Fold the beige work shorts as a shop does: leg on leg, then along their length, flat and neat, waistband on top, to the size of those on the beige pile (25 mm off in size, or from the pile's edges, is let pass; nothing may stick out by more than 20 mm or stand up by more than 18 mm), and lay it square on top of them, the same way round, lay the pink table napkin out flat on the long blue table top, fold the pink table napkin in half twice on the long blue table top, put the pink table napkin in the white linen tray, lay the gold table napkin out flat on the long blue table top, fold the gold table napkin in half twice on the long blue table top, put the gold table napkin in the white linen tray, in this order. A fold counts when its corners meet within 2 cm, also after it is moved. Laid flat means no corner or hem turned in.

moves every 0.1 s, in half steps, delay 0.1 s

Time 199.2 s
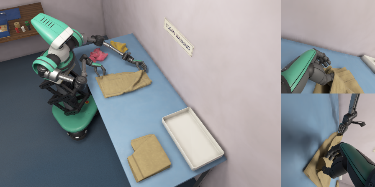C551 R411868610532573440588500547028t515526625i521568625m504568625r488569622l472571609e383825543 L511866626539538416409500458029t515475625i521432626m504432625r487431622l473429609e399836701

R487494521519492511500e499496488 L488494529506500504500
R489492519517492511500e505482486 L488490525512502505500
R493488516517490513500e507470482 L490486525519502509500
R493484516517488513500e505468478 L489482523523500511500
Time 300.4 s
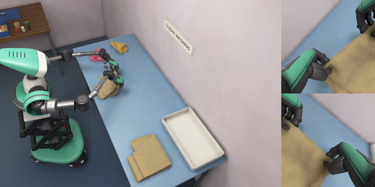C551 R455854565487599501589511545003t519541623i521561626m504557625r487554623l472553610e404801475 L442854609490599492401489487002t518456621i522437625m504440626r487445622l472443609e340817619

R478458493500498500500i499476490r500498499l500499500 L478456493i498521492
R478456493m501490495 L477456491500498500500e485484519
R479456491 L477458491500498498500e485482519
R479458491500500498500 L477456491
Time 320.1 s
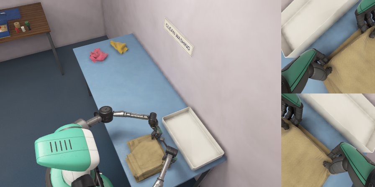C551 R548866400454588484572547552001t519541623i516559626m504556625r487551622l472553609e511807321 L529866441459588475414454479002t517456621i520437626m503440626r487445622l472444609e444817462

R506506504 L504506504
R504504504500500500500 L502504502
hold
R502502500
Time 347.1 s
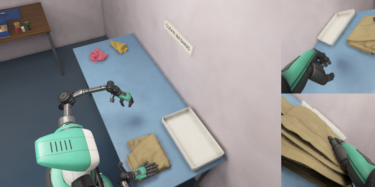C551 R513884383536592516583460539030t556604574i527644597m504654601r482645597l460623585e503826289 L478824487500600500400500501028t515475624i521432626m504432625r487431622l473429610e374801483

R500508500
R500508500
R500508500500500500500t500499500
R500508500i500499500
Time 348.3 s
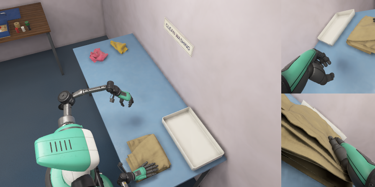C551 R513887384538591517583458538030t555604574i527644595m504654601r482645597l460623585e503828289 L478824487500600500400500501028t515475624i521432626m504432625r487431622l473429610e374801483

R500516498i500498503
R500518500m500497504r501499502
hold
Ri500497504m500496505
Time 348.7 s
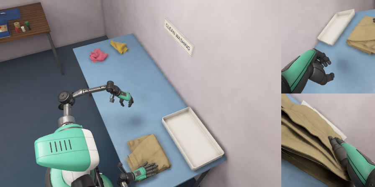C551 R513888384538591518582458538031t555604574i527645595m504655600r482646596l460623585e503828289 L478824487500600500400500501028t515475624i521432626m504432625r487431622l473429610e374801483

Rr501499501
Rt501498502m500495505
Ri500496504
Rm501495506r501497503
hold
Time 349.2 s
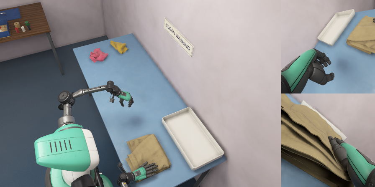C551 R513888384538591518582457538030t555604574i527644596m504654601r482646596l460623585e503828289 L478824487500600500400500501028t515475624i521432626m504432625r487431622l473429610e374801483

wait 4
Rm500495505
Rr500498502
hold
hold
hold
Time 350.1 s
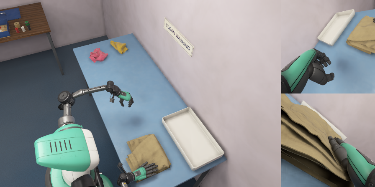C551 R513888384539590518582457538030t555604574i527643597m504653602r482644598l460623585e503828289 L478824487500600500400500501028t515475624i521432626m504432625r487431622l473429610e374801483

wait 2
Ri501497504r501499501
R500512498t500499502
R500504498t499499502
R502494498495500508500t498499502
R502476500t498500501i500497503e508478497
R502460500495498508500t497501500e510470495
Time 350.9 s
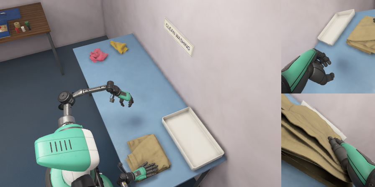C551 R513886384537591518583459538030t555603575i527643598m504653603r483644598l460623585e503828289 L478824487500600500400500501028t515475624i521432626m504432625r487431622l473429610e374801483

R502444500i500499501r500501500e508468493
R502434500496498506500t501501499i500502498m501500500r499501499e505468492
R502432498495496508500t503500499i500503497m500503496e505462488
R504436496491494513500i500502497m500504496r499501498
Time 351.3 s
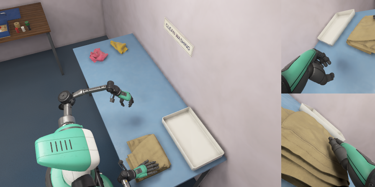C551 R513878384534593516584463540026t552604575i527641600m504649607r483645598l460623585e504821287 L478824487500600500400500501028t515475624i521432626m504432625r487431622l473429610e374801483

R507438488489490517500r500502497
R509440477489486519500
R510440469489486519500
R510442463489486517500
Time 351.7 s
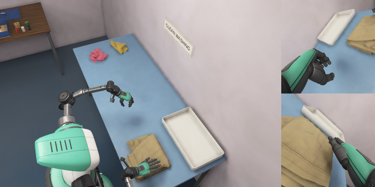C551 R514863381522597511584476548029t555604575i527643597m505653602r483643601l460623585e504812281 L478824487500600500400500501028t515475624i521432626m504432625r487431622l473429610e374801483

R510444461491486517500m500500499
R509446459491488517500
R509446459491490515500
R509448459491490513500
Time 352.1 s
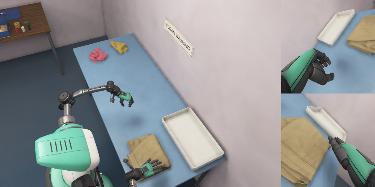C551 R516851373509599506581489557029t555604575i527643597m505653602r483642601l460623585e499804270 L478824487500600500400500501028t515475624i521432626m504432625r487431622l473429610e374801483

R510454461493492512500e476474471
R510460467493492510500e480478475
R506468476495494508500
R503478482496496506500
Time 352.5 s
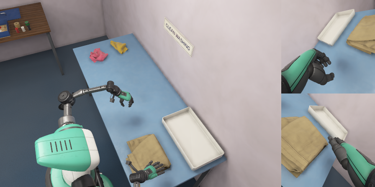C551 R517841365501600500578499563029t555604575i527643597m505653602r483642601l460623585e494799264 L478824487500600500400500501028t515475624i521432626m504432625r487431622l473429610e374801483

R501490490
hold
R500500500
hold
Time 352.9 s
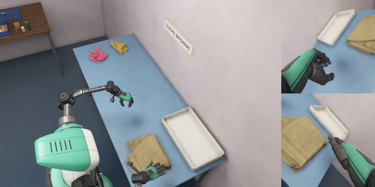C551 R518838362498600499576502564029t555604575i527643597m505653601r483642601l460623585e492798262 L478824487500600500400500501028t515475624i521432626m504432625r487431622l473429610e374800483

hold
Rt503498501i499499502m500500501
Rt519481511i498491510m500494506r500501499
Rt522452530i496478520m499482515r501495505l502497504
Rt500424544i495470522m499467520r503480515l505495507
Rt457410540i496472517m499468516r504473517l509488512
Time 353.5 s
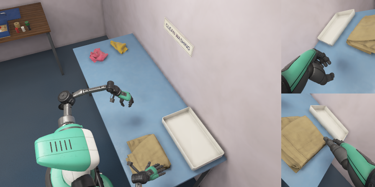C551 R518838362498600499576502564035t566595580i526638603m505650606r483642601l460623585e492798262 L478824487500600500400500501028t515475624i521432626m504432625r487431622l473429610e374800483

Rt445428522m500472509r503472513l509487512
Rt458459504l506491507
Rt481481497m500492501l503495504
Rt489493498l502496503
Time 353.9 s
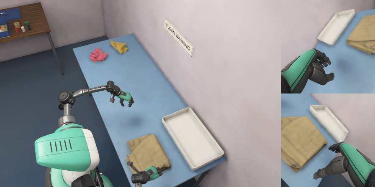C551 R518838362498600499576502564095t531499626i521607623m504611625r487611620l470610598e492798262 L478824487500600500400500501028t515475624i521432626m504432625r487431622l473429610e374800483

hold
hold
B500504500
B500508500
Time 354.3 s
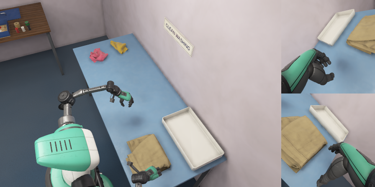C551 R518838362498600499576502564096t516488623i521606624m504607625r487607621l472605602e492798262 L478824487500600500400500501028t515475624i521432626m504432625r487431622l473429610e374800483

B500512500
B500515500
B500519500
B500523500
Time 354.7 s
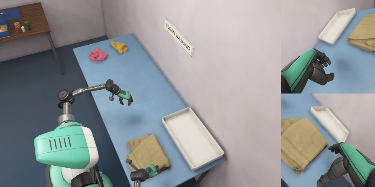C551 R516838366498600499576502564096t515488623i521606624m504607625r487607621l472604602e491798266 L476824491500600500400500501028t515475624i521432626m504432625r487431622l473429610e372800487

B501526500
B501529500
B500532500
B500536500
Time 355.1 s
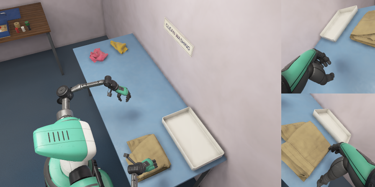C551 R512838376498600499576502564096t515488623i521606624m504607625r487607621l472604602e486798276 L472824501500600500400500501028t515475624i521432626m504432625r487431622l473429610e368800497

B500539500
R498498502 B501542500
B501545500
B501548500
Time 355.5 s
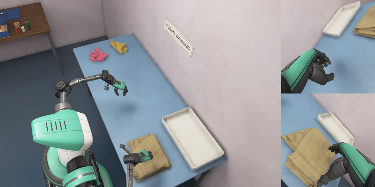C551 R505838391498600499576502564096t515488623i521606624m504607625r487607621l472604602e480798291 L465824516500600500400500501028t515475624i521432626m504432625r487431622l473429610e361800512

B500550500
B500552500
B500555500
B501557500
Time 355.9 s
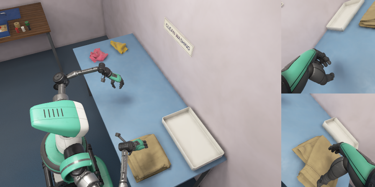C551 R497838410498600499576502564096t515488623i521606624m504607625r487607621l472604602e471798310 L457824535500600500400500501028t515475624i521432626m504432625r487431622l473429610e353800531

B501559500
B501561500
B501562500
B501564500
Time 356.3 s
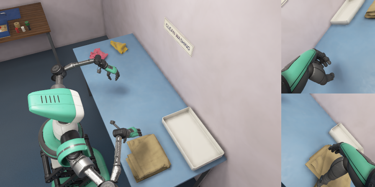C551 R487838433498600499576502564096t515488623i521606624m504607625r487607621l472604602e461798333 L447824558500600500400500501028t515475624i521432626m504432625r487431622l473429610e343800554

B500565500
B500566500
B501567500
B501568500
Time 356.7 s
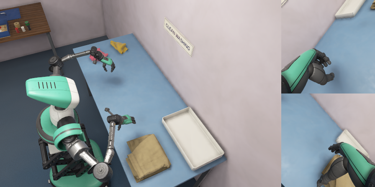C551 R475838458498600499576502564096t515488623i521606624m504607625r487607621l472604602e450798357 L436824583500600500400500501028t515475624i521432626m504432625r487431622l473429610e331800578

B501568500
B501568500
B501569500
B500569500
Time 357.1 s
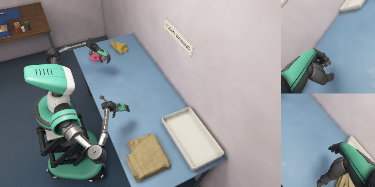C551 R465838481498600499576502564096t515488623i521606624m504607625r487607621l472604602e439798384 L425824606500600500400500501028t515475624i521432626m504432625r487431622l473429610e320800605

B500568500
B501568500
B501567500
B501566500
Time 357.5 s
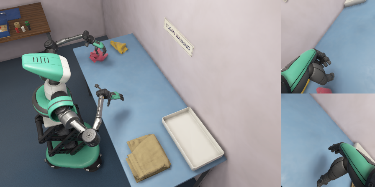C551 R452838510498600499576502564096t515488623i521606624m504607625r487607621l472604602e427798410 L412824635500600500400500501028t515475624i521432626m504432625r487431622l473429610e308800631

B501565500
B501564500
B500562500
B500560500
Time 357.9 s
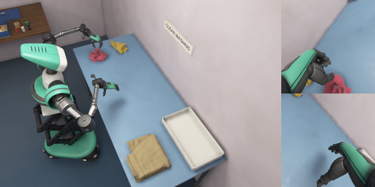C551 R442838533498600499576502564096t515488623i521606624m504607625r487607621l472604602e416798435 L402824658500600500400500501028t515475624i521432626m504432625r487431622l473429610e297800656

B501559500
B501557500
B501555500
B500552500
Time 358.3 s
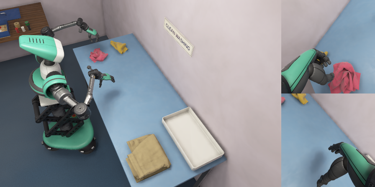C551 R431838558498600499576502564096t515488623i521606624m504607625r487607621l472604602e405798458 L391824683500600500400500501028t515475624i521432626m504432625r487431622l473429610e287800679

B500550500
B500547500
B501544500
B501541500
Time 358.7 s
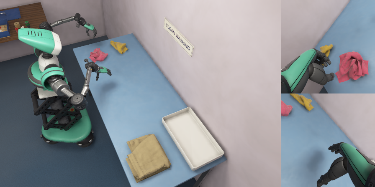C551 R422838578498600499576502564096t515488623i521606624m504607625r487607621l472604602e397798478 L382824703500600500400500501028t515475624i521432626m504432625r487431622l473429610e278800699

B501539500
B500536500
B500532500
B500528500
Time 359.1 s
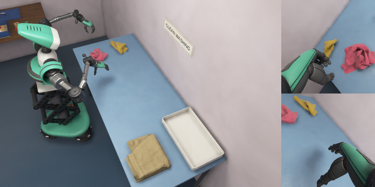C551 R415838593498600499576502564096t515488623i521606624m504607625r487607621l472604602e390798493 L376824718500600500400500501028t515475624i521432626m504432625r487431622l473429610e271800714

B500525500
B500522500
B501519500
B501515500
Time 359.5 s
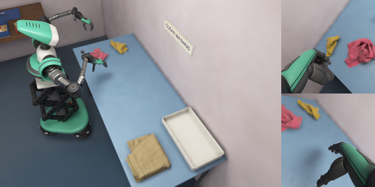C551 R411838603498600499576502564096t515488623i521606624m504607625r487607621l472604602e385798503 L371824728500600500400500501028t515475624i521432626m504432625r487431622l473429610e267800724

B500511500
B500508500
hold
hold
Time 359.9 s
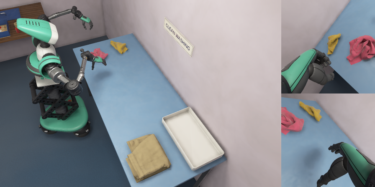C551 R409838608498600499576502564096t515488623i521606624m504607625r487607621l472604602e383798508 L369824733500600500400500501028t515475624i521432626m504432625r487431622l473429610e265800729

hold
hold
hold
hold
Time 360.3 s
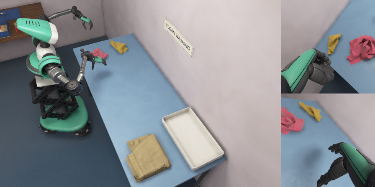C551 R409838608498600499576502564096t515488623i521606624m504607625r487607621l472604602e383798508 L369824733500600500400500501028t515475624i521432626m504432625r487431622l473429610e265800729

hold
Lt500505501i499493501m500505497r500502499
Lt499516502i497481502m500517485r501514491l501505499
Lt500528501i496473501m501525465r502528472l504522487
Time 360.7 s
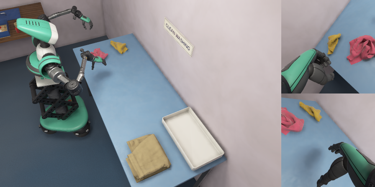C551 R409838608498600499576502564096t515488623i521606624m504607625r487607621l472604602e383798508 L369824733500600500400500501029t515476625i521430626m504433625r487431622l473429610e265800729

Lt500531498i495474498m502518457r502525457l507533466
Lt501522496i497481496m501508470r502513457l505524456
Li498490497m501500484r500502473l501508468
Lm500499494r500499489l500500486
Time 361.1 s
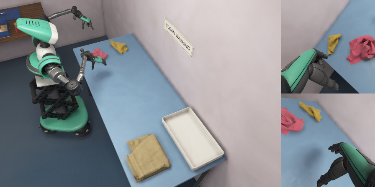C551 R409838608498600499576502564096t515488623i521606624m504607625r487607621l472604602e383798508 L369824733500600500400500501065t515508624i516399625m506457581r490461578l479462577e265800729

Lr500499497
Lr500500498l501500498
Rm500499500
Ri499500500m500488501r500493502l500499501 Lr500500499l500500498
Ri496500500m500456488r501464498l501482507 Ll500500498
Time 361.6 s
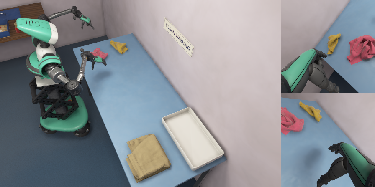C551 R409838608498600499576502564096t515488623i521606624m504607625r487607621l472604602e383798508 L369824733500600500400500501071t515512623i515395624m506456575r490460566l479461562e265800729

Ri495499500m502442464r502438473l505451500
Ri496499500m502456455r502445452l507438474
Rm502480465r501472450l505456452
Ri499500500m501495485r501494470l502483460
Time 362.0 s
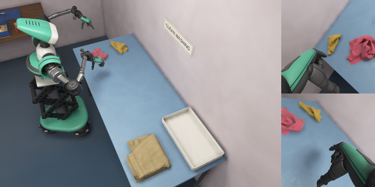C551 R409838608498600499577502564074t515488623i516606624m505548593r489546596l477555602e383798508 L369824733500600500400500501071t515512623i515395624m506456575r490460566l479461560e265800729

Rm501498493l500499483
Rm500500495r501500498l501500497
Rm500500497r500500499l501500498
Rr500500499
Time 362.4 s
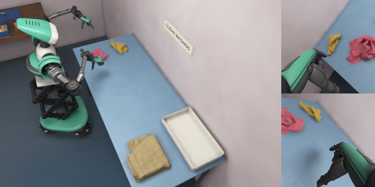C551 R409838608498600499577502564072t515488623i515606624m506543576r490540567l479538563e383798508 L369824733500600500400500501071t515512623i515395624m506456575r490460566l479461560e265800729

hold
Rl500501499
hold
hold
Rl500500499
hold
Rl500500499
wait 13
R496502506500496500500t500502501i500498501 L502504498500504500500t500499500i500501500
R495506516500492500500t500507502i500493502m500500498r500500499l501501499 L504510496500508500500t500497501i500503501
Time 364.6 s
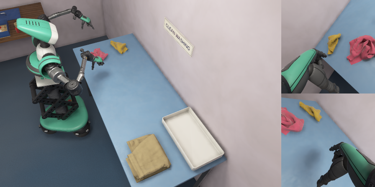C551 R409838608498600499576502565072t515488623i515606624m506543575r490540566l478539559e383798508 L369824733500600500400500501071t515512623i515395624m506456575r490460566l479461560e265800729

R492510527500488500500t500501500i500499500m500500499r500500501l501500500 L505516492500514500500
R488514535500484500500t500510502i500491502m500500499r500500499l500500499 L509522489500520500500t500495501i500505501
R485518541500480500500t500501500i500498500m500500501r500500501l500500501 L511528487500524500500t500496501
R483520547502478500500t500505501i500493501r500500499l500501500 L511532487500526500500t500494501i500504501
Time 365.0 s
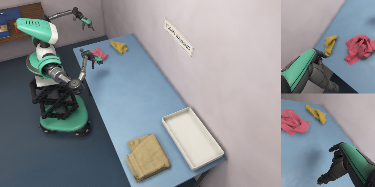C551 R407841614498600498570503572061t515495625i515599626m506543573r490540566l479539559e386799511 L370828731500600500401500513064t515507624i515400625m506456575r490460566l479461560e266801729

R481520549502476500500t500513502i500486502m500500498r500500498l500500498 L511532487500526500500i500503501l500500499
R481518549502476498500t500503500i500497500m500500501r500500501l501500500 L511532485500528500500t500489502i500510502m500500498r500500499l500500498
R481520549500476498500t500500499i500500499m500500501r500500501l500500501 L511532485500528500500t500496500i500504500m501500500r500500501l500500499
R483520551500476500500t500498498i500504498 L513532485500528500500t500497500i500504499r500500501
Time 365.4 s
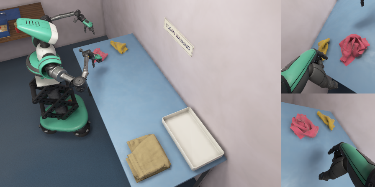C551 R403845624499600499556502583050t515502626i515590627m506543574r490540565l479539559e391801518 L373835728500600500405500532053t515499625i515407627m506456574r490460565l478461559e269803730

R483520551502476500500t500500499i500499499e521504541 L513532485500526500500i500498499m500500501r500500501
R483520549502476500500t500503500i500496500 L513532485500526500500t499498499i499502499
R483520549502476500500t500505500i500494500 L511532485500528500500i499504500
R481520549502476500500t500507500i500494500 L511532485500528500500t500495500i500506500
